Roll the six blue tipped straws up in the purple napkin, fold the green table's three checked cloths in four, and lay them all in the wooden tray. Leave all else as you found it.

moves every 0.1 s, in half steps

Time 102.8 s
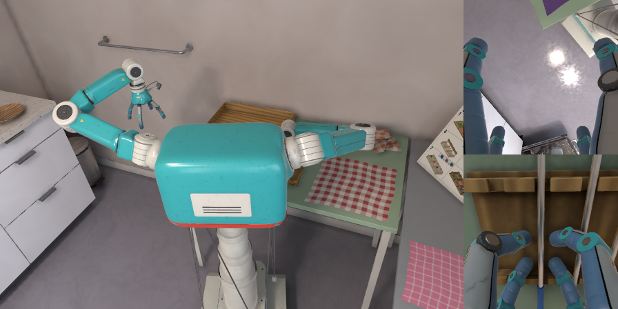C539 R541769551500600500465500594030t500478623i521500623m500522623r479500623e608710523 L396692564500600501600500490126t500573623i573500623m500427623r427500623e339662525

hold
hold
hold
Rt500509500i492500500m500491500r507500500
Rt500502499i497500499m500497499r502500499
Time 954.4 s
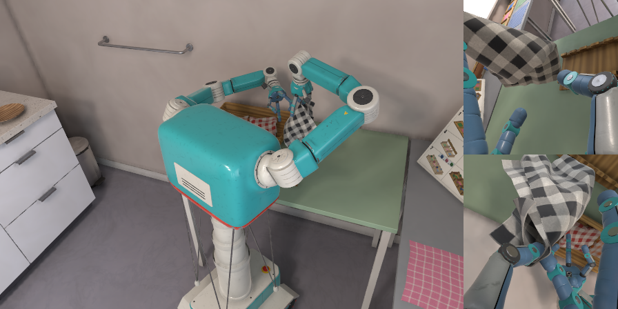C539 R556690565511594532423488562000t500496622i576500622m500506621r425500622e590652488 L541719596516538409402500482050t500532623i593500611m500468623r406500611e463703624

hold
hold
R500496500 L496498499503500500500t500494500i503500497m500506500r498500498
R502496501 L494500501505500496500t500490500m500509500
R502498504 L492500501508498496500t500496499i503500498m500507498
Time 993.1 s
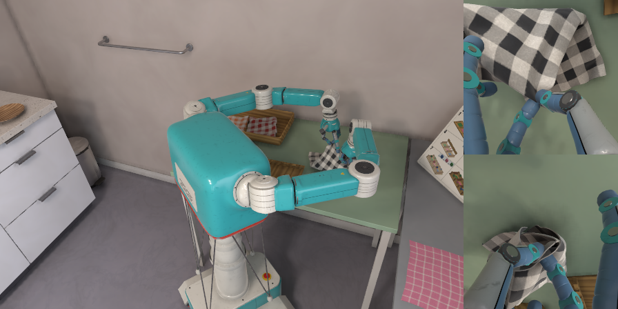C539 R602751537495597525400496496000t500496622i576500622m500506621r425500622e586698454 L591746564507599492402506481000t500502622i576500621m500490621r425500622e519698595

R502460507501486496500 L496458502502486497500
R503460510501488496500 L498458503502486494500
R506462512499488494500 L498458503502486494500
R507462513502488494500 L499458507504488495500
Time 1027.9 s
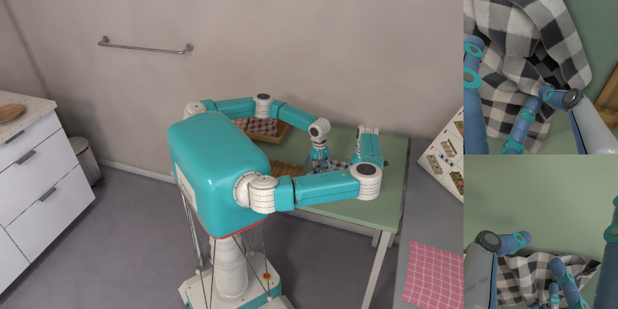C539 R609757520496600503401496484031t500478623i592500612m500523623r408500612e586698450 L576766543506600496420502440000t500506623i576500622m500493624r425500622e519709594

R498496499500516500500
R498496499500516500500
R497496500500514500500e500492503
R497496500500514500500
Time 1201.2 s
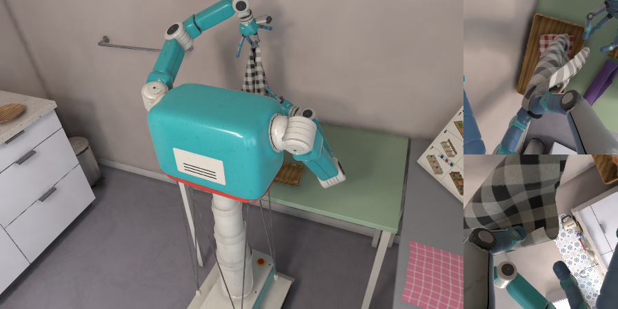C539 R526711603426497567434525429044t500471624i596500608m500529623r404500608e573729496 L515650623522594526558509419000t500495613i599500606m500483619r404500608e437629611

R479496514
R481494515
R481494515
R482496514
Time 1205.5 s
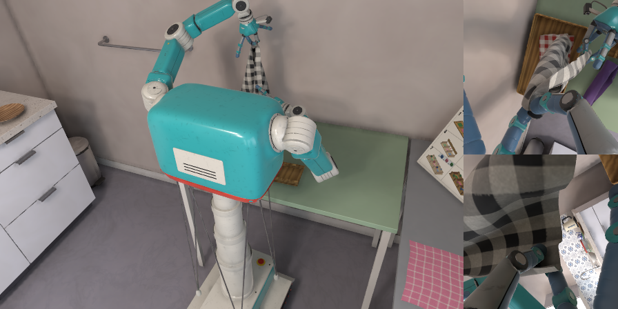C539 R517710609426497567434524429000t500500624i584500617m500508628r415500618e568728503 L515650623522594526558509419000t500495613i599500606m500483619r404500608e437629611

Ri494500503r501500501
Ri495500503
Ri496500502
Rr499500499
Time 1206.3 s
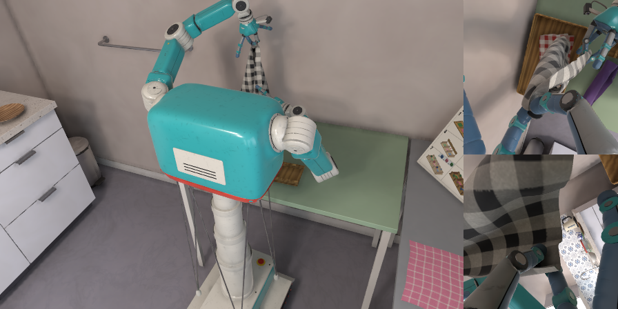C539 R517710609426497567434524429000t500500624i576500622m500508628r417500618e568728503 L515650623522594526558509419000t500495613i599500606m500483619r404500608e437629611

R505496494496500499500e517494498 L498498496
R511492493492500497500r503500502e528488499 L496498492
R516490489492498494500r504500502e534484499 L496496489499500502500
R518490486491498493500r503500501 L497496488
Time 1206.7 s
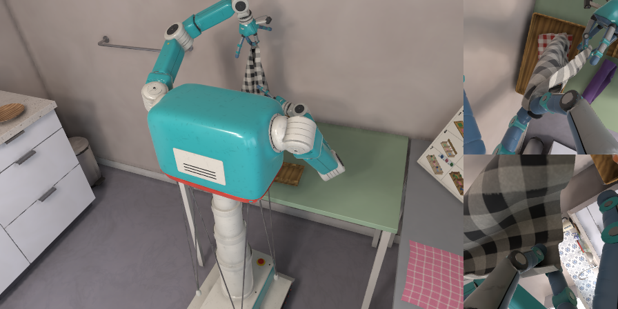C539 R520709607425503567436522427000t500500624i576500622m500508628r422500621e574726503 L514650622522594526558509419000t500495613i599500606m500483619r404500608e437629611

R522490484486498492500r501500500 L497496485498498503500
R522488484485498491500r501500500 L495496484
R522488484487498490500r502500501 L495496486499500502500e497490498
R523486483487498490500 L494498485497500500500e492486497
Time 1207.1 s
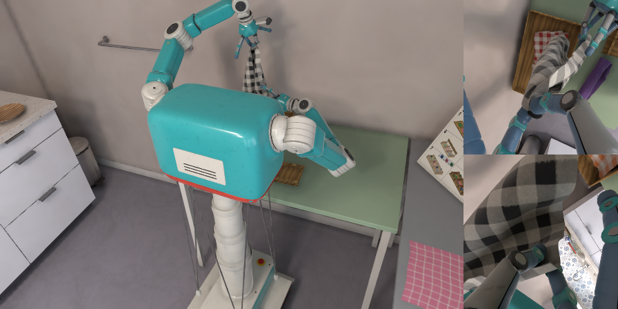C539 R524708605425513565438519424000t500500624i576500622m500508628r423500621e582720502 L514650619520595525559509419000t500495613i599500606m500483619r404500608e437628610

R523486483486498492500 L494498485497500500500e492488497
R522488484486498492500 L494496485498500503500e495490496
R522486484486498492500 L494496485498498503500
R523488483486498489500 L495496484
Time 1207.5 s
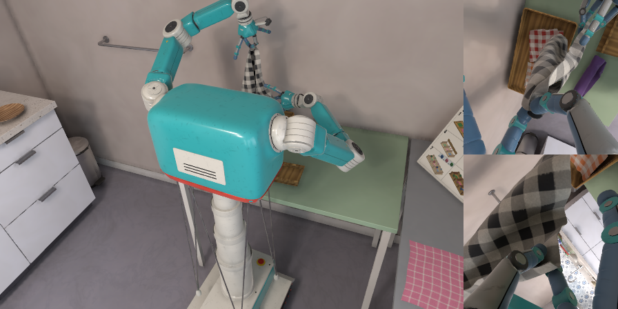C539 R529706601425525562440515422000t500500624i576500622m500508628r424500622e589714502 L512650616518596523559508420000t500495613i599500606m500483619r404500608e436626609

R523488483486498489500 L497498485497500500500
R522488484486498492500 L495496486496500502500
R522486484486498492500 L494498485e497492498
R521486483486498492500 L495496484499500502500e494486495
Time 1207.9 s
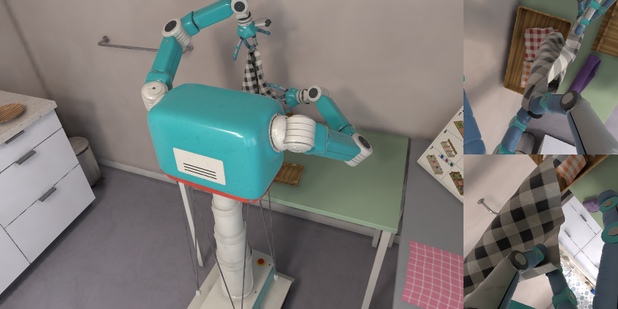C539 R535704597427538557442509419000t500500624i576500622m500509628r425500622e595708501 L511650613517596521559507420000t500495613i599500606m500483619r404500608e435625609

R522482482487498490500 L495496484499498502500e495486494
R520480480486498489500 L493498482496498502500e496488495
R519480482486500489500 L495498484
R518478481486500489500 L494496485498500503500
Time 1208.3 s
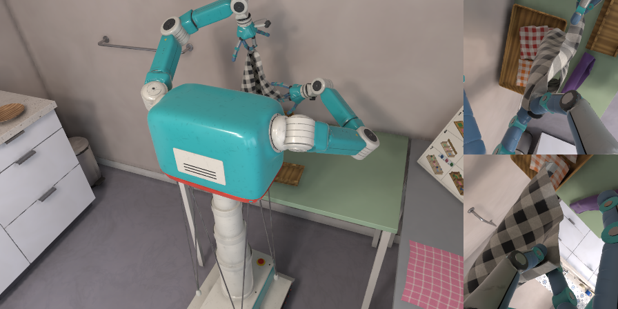C539 R539701594430548552443506418000t500500624i576500622m500509628r425500622e600701502 L511650610516597519560506420000t500495613i599500606m500483619r404500608e434623608

R517476478487498490500 L493496482498500503500
R517474478487498490500 L495496481496498502500
R519476479485500491500 L493496482e497492498
R516474479485500491500 L493498482498500503500e492486494
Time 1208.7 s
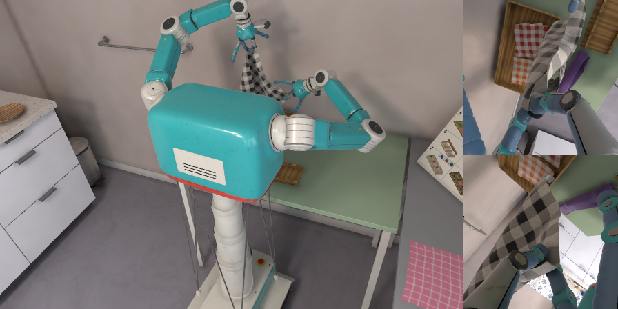C539 R544696588434560545444500417000t500500624i576500622m500509628r425500622e604693502 L509650606514598517560505420000t500495613i599500606m500483619r404500608e434622608

R516474479487498490500 L493498482e495486494
R516476479487498490500 L493496482496498502500e496490495
R518476481487500490500 L493496482
R516476479486500489500 L495498484499500502500
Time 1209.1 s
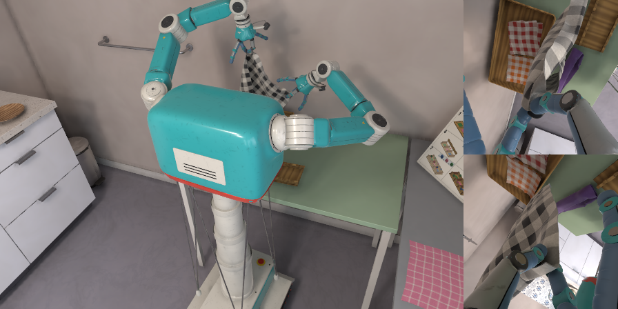C539 R548691584438568539444496417000t500500624i576500622m500509628r425500622e607686503 L508650603512598515561505421000t500495613i599500606m500483619r404500608e433619607

R517474478486500489500 L495498484498500503500
R517474478487498490500 L495496481496500502500
R516474479487498490500 L495496481496500502500
R513474483489498489500 L493498482
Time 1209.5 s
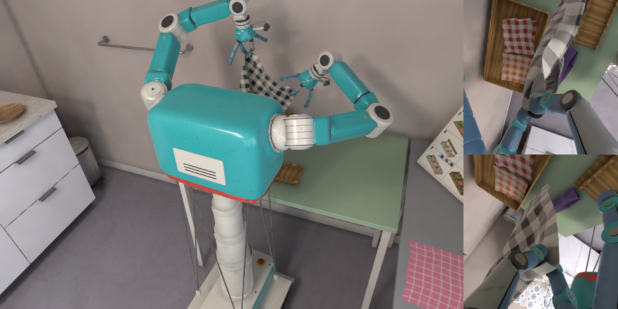C539 R551687580443576532444492417000t500500624i576500622m500509628r425500622e608678503 L507650599511599513561504421000t500495613i599500606m500483619r404500608e434619606

R513472483490498487500 L493498482498498503500e496490495
R511470483490496487500 L493496482e496484492
R509470485491496488500 L495496481496498502500e493484492
R508470486493496487500 L492498481e495488494
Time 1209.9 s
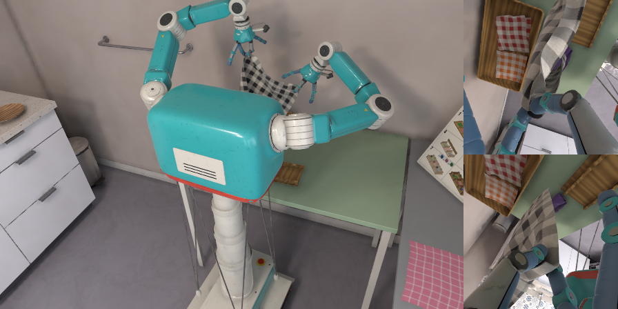C539 R554681576450583525445491417000t500500624i576500622m500509628r425500622e609671505 L506650596509599511562503421000t500495613i599500606m500483619r404500608e433616605

R508468486494494485500 L492498481498500503500
R508468486494494485500 L493496482498500503500
R507468488494494485500 L495496481496498502500
R507468488494494485500 L495498481496498502500
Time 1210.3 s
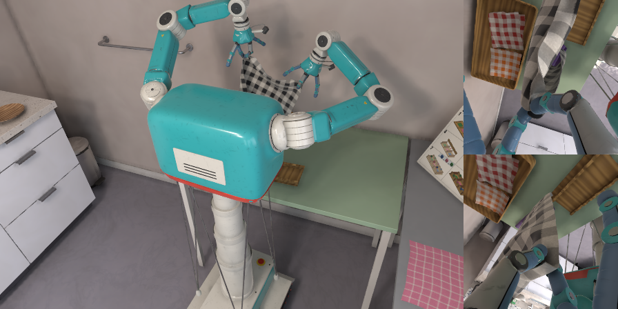C539 R556674573459590517449493415000t500500624i576500622m500509628r425500622e608664508 L504650591507599508562502422000t500495613i599500606m500483619r404500608e433615604

R505466486494494485500 L492498481
R507468485494494485500e495460506 L492496481498500503500e497500500
R508468486494494485500e497450500 L495496481e499490494
R507468488494494485500e497446498 L495498481496498502500e497484490
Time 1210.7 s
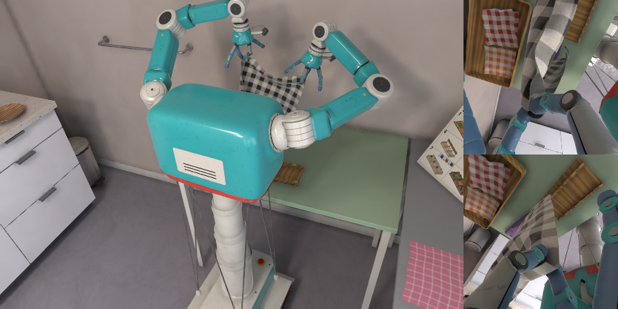C539 R558668570469594511452495413000t500500624i576500622m500509628r425500622e607654510 L503650588505600507562502422000t500495613i599500606m500483619r404500608e433614603

R505468486495494486500e495446496 L493498479496498502500e495484491
R505468486495494486500e494448495 L492496481496500502500e496488492
R504466488495492486500e492448494 L493496482498500503500
R503466490497490488500e490452497 L495498481498498503500
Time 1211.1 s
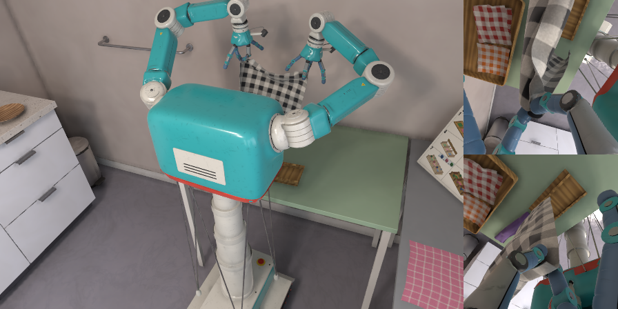C539 R560661568479598506456496410000t500500624i576500622m500509628r425500622e606643509 L502650584503600504563501422000t500495613i599500606m500483619r404500608e432611602

R501466488497490488500e488452496 L495498481498498503500
R500466490499490489500e488452493 L493496482496500502500
R499464492499488489500e485454496 L493498482496500502500
R497466490499488489500e485460496 L493498482
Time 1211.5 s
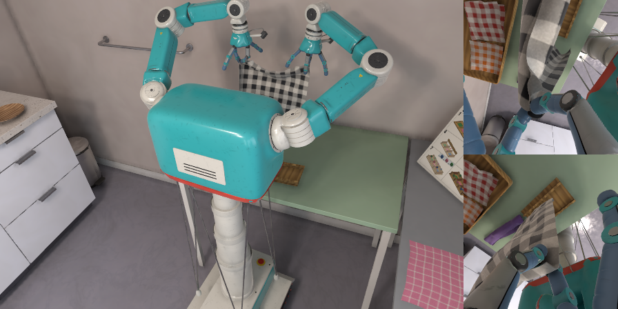C539 R560655566486599504463498407000t500500624i576500622m500509628r425500622e603632508 L501650581501600502563501423000t500495613i599500606m500483619r404500608e432611601

R497470490499488492500e487468497 L493498482499498502500
R499474492499490492500e488470496 L494496485498498503500
R499480494499494494500e490476497 L497496488
R498486496501496496500e494486498
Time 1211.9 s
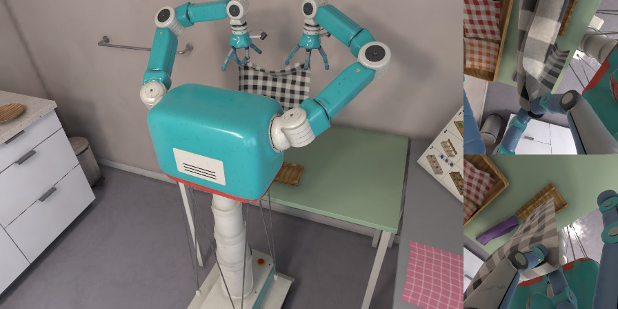C539 R560650565492600502470499405000t500500624i576500622m500509628r425500622e600626507 L500650578500600500564501423000t500495613i599500606m500483619r404500608e433610601

R500492497500498497500
hold
hold
hold
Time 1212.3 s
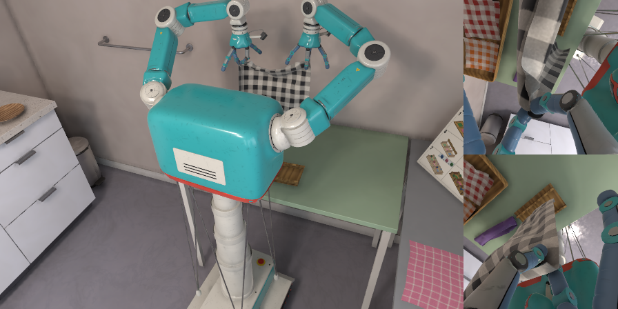C539 R560650565493600501470499405000t500500624i576500622m500509628r425500622e600625507 L500650578500600500564501423000t500495613i599500606m500483619r404500608e433610601

hold
hold
hold
hold
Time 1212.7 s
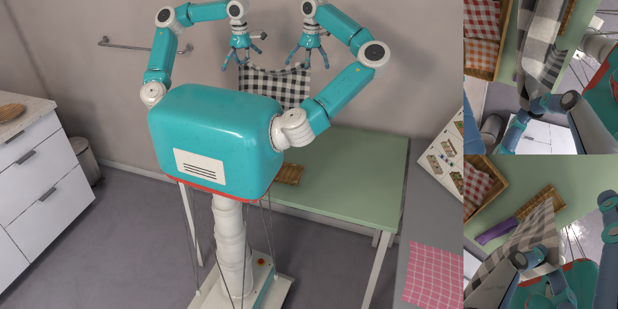C539 R560650565493600501470499405000t500500624i576500622m500509628r425500622e600625508 L500650578500600500564501423000t500495613i599500606m500483619r404500608e433610601

hold
hold
hold
B497500500
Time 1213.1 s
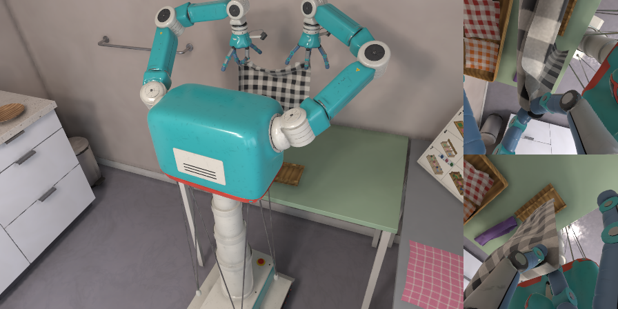C539 R560650565493600501470499405000t500500624i576500622m500509628r425500622e600625508 L500650578500600500564501423000t500495613i599500606m500483619r404500608e433610601

B487500500
B473500500
B461500500
B451500500
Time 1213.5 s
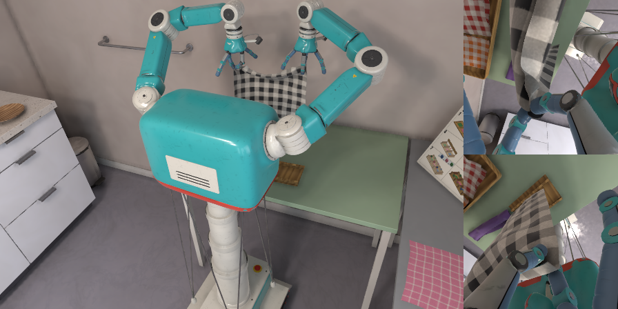C539 R553650552493600501470499405000t500500624i576500622m500509628r425500622e594625498 L493650565500600500564501423000t500495613i599500606m500483619r404500608e427610591

B444500499
B441500499
B441500499
B445500499
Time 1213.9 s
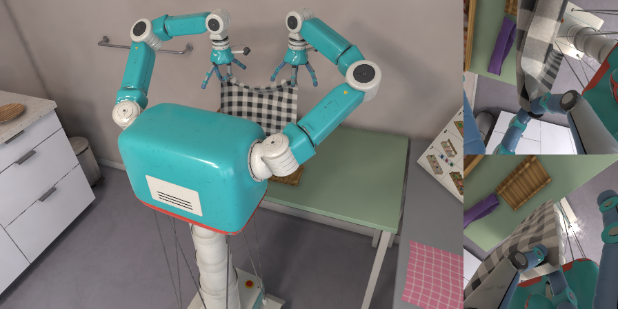C539 R541650530493600501470499405000t500500624i576500622m500509628r425500622e582625476 L481650543500600500564501423000t500495613i599500606m500483619r404500608e415610569

B454500499
B465500499
B477500499
hold
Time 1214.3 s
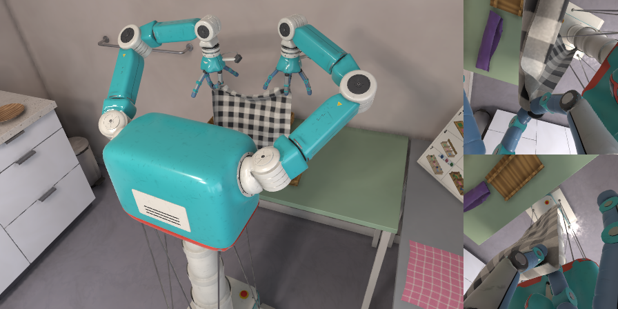C539 R534650518493600502470500405000t500500624i576500622m500509628r425500622e575625462 L474649531500600501564501423000t500495613i599500606m500483619r404500608e408610556

B498500495
B500500489
B501500482
B501499477
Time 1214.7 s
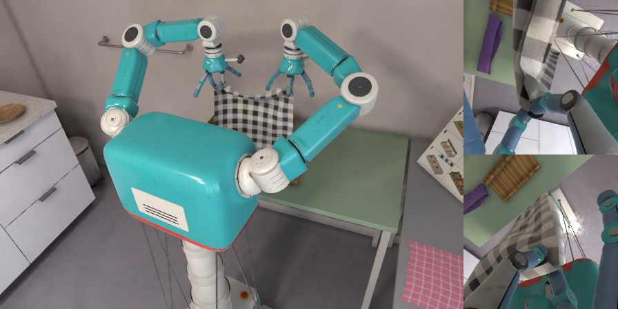C539 R536650517493600501467499406000t500500624i576500622m500509628r425500622e574625458 L477650532500600500562500421000t500495613i599500606m500483619r404500608e410610556

L498496493 B501498471
R501498498 B501497465
R503498500 B501497459
B500495454
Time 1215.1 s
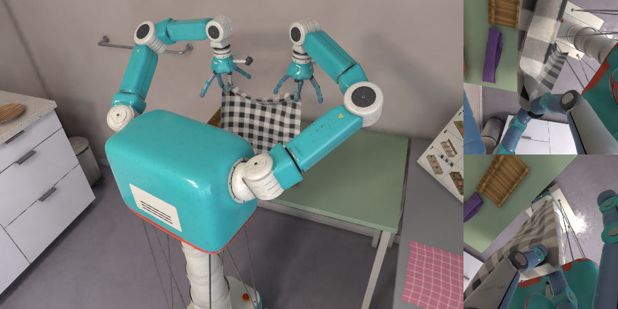C539 R542650507493600502458499409000t500500624i576500622m500509628r425500622e573625445 L484650528500600500553501415000t500495613i599500606m500483619r404500608e420610560

B500494449
B500492445
R501498498 L503498500 B500490440
B501488434
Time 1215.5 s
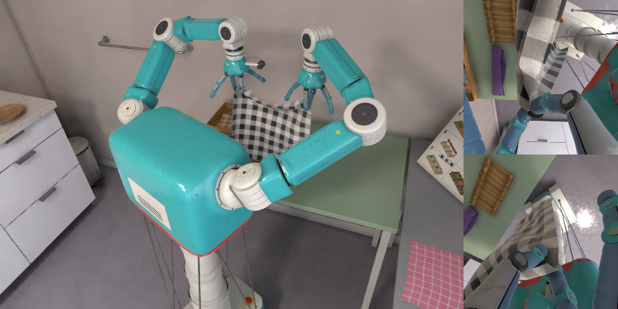C539 R549650490494600504441499419000t500500624i576500622m500509628r425500622e569625426 L496650521500600500536501407000t500495613i599500606m500483619r404500608e437610564

R500498497 B501486430
B502484431
L498498499 B503481425
B504479423
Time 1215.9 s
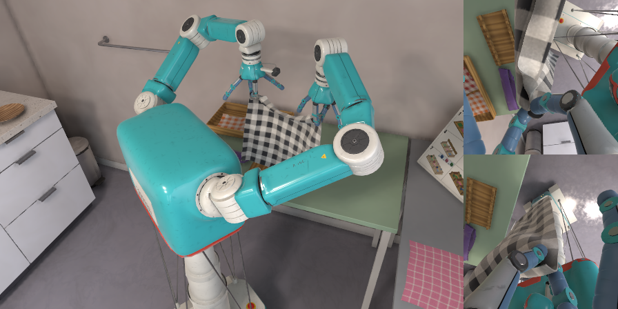C539 R552649470495600505426499433000t500500624i576500622m500509628r425500622e558625400 L507650512500600500517500401000t500495613i599500606m500483619r404500608e461610565

B504477427
B504474429
Rt500523482 B503471430
B503468430
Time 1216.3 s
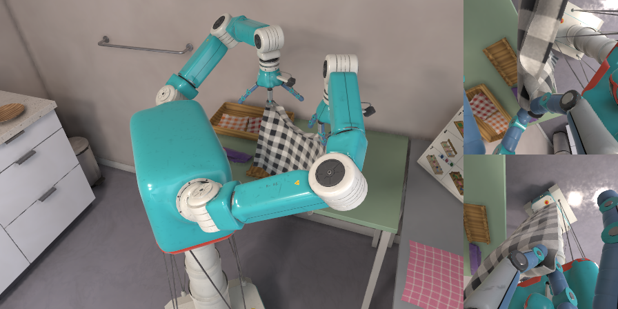C539 R552650442496600506410499456000t500500623i576500622m500509628r425500622e541625377 L521650495500600501488501401000t500495613i599500606m500483619r404500608e489610561

R501498498 B503466429
B503463430
B502460437
B502457442
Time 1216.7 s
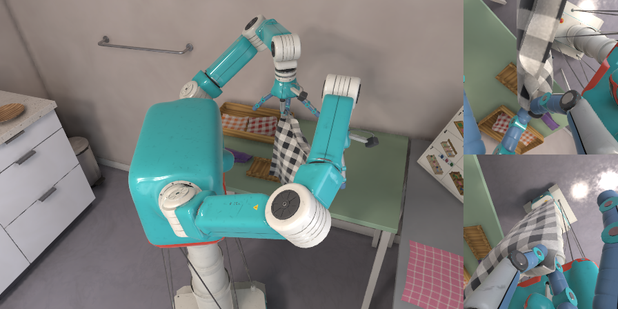C539 R546650418498600507402499481000t500500623i576500622m500509628r425500622e517625357 L530650477500600501462501407000t500495613i599500606m500483619r404500608e516610549

B502454444
B501452446
L500498497 B500450448
B500447451
